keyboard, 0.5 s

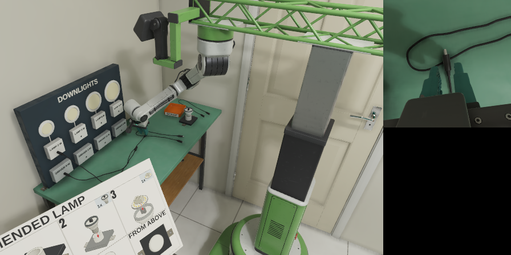R -263 915 1326, 13 92 37, 94 0 -33, 23. Base. Camera 961, 1 55 83, 100 -2 0

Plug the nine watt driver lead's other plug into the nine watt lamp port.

> d2 f23 w8 i1 e1 l1 x1
